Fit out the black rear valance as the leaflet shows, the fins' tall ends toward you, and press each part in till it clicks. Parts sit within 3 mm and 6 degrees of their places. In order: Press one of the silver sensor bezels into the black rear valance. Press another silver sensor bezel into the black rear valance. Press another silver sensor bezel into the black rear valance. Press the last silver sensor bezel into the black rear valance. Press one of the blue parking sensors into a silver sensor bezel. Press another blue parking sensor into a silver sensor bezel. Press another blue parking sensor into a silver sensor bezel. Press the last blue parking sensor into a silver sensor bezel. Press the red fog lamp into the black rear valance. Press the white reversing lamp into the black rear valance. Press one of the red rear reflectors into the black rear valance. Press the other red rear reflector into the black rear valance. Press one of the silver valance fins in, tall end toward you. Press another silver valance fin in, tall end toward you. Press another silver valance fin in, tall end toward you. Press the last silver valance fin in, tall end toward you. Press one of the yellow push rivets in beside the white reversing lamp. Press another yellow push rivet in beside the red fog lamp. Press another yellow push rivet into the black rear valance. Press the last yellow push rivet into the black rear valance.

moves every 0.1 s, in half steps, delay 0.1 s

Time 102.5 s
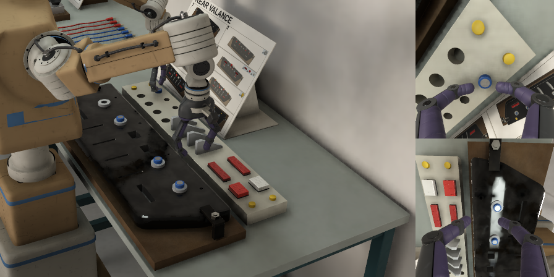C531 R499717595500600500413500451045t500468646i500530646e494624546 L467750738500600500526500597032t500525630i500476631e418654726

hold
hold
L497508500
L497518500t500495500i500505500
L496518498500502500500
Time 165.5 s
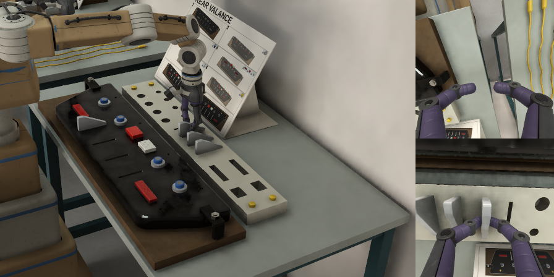C531 R495744671500600500450500587005t500490645i500511646e459651634 L390721767500600500466500594026t500522630i500479630e346630790

R479428488501500502500
R452440476
R424458464
R408478459502500503500
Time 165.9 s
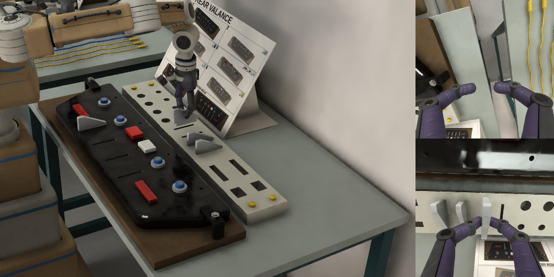C531 R488733668500600500450500587005t500490645i500511646e462643626 L389721767500600500466500594026t500522630i500479630e346630790

R401490456
R400498455e507488445
R402498458e502480462
R398498456501500504500e499486468
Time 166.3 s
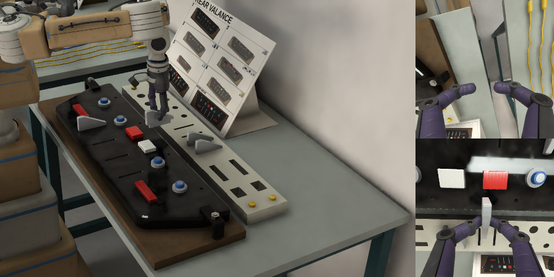C531 R469731659500600502450499587005t500490645i500511646e465640610 L390721767500600500466500594026t500522630i500479630e346630791

R401500456
R400500455
R402500458499500506500
R405504458
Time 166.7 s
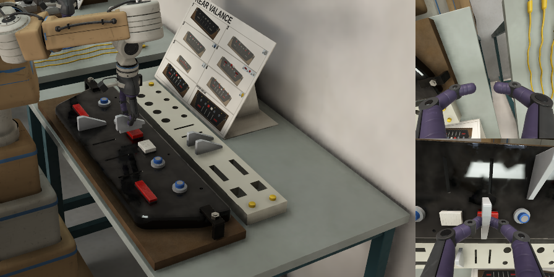C531 R446731650498600503450497587005t500490645i500511646e465639603 L390721767500600500466500594026t500522630i500479630e346630790

R417510465501500504500
R439518475
R467522485e503516510
R484516492
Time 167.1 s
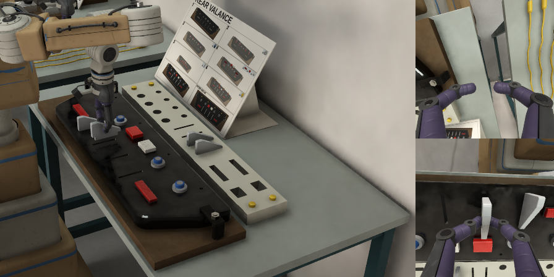C531 R434734645497600503450496587005t500490645i500511646e466641605 L389721767500600500466500594026t500522630i500479630e346630790

hold
hold
hold
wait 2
R501498502
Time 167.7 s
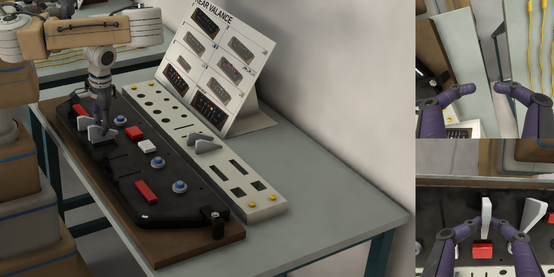C531 R433736644496600503450496587005t500490645i500511646e466642606 L390721767500600500466500594026t500522630i500479630e346630790

hold
hold
hold
R499500498
R499504498
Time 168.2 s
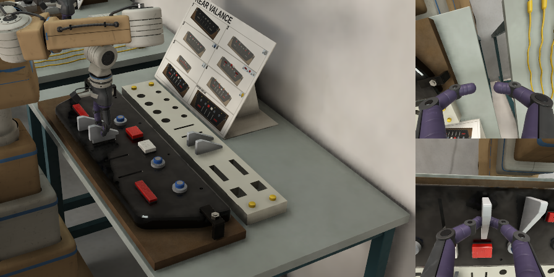C531 R433736645496600503450496587005t500490645i500511646e466643606 L390721767500600500466500594026t500522630i500479630e346630790

R499508498
R499508498
hold
hold
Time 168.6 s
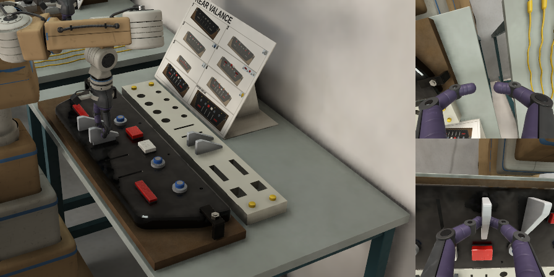C531 R433737645496600503450496587005t500490645i500511646e466644606 L389721767500600500466500594026t500522630i500479630e346630790

hold
R499506498
R498512497
R499516498
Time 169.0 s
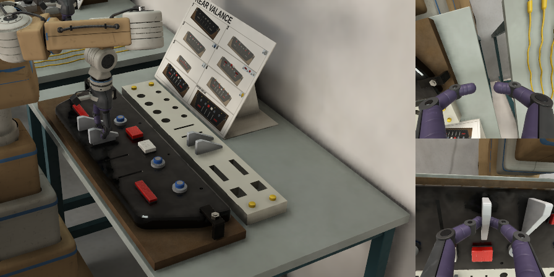C531 R433738645497600503450496587005t500490645i500511646e466644606 L389721767500600500466500594026t500522630i500479630e346630790

R499514498
R499514498
R499516498
R499516498
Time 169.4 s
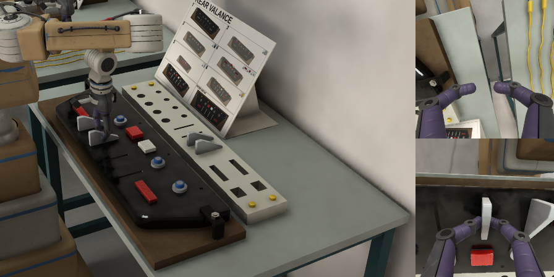C531 R433740645497600503450496587005t500490644i500511646e466647606 L389721767500600500466500594026t500522630i500479630e346630790

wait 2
R498506497t500515493i500476489
R498498497t500501500i500499500
R498492497t500498500i500502500
R499482498t500496500i500503500
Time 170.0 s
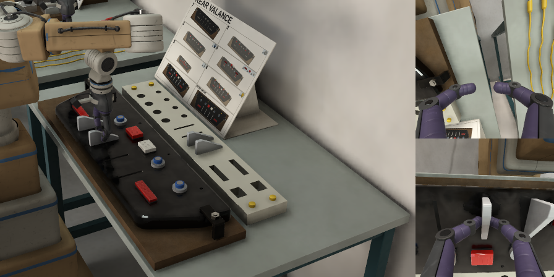C531 R433740645497600503450496587008t500489645i500513646e466647606 L390721767500600500466500594026t500522630i500479630e346630790

R499456498t500494500i500505500
R507436500t500493501i500505500
R535444507t500496501
R565466514497500500500
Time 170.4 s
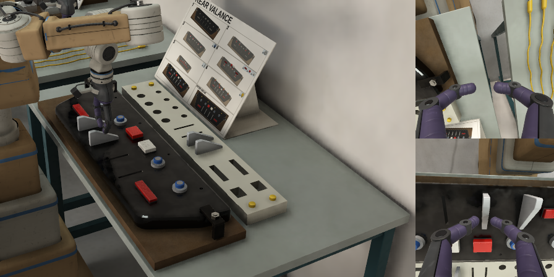C531 R435731645497600503450496587020t500482645i500518646e466640605 L389721767500600500466500594026t500522630i500479630e346630790

R589484519e497486480
R599494519499500498500e497492492
R604498520
R601498520499500496500
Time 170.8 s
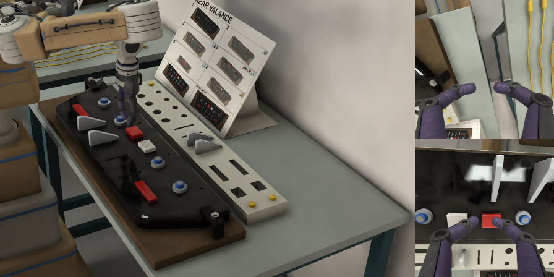C531 R454728649497600502450497587022t500481646i500519646e465637600 L390721767500600500466500594026t500522630i500479630e346630790

R600498521
R600498521t500499500
R603498521
R600498521499498496500
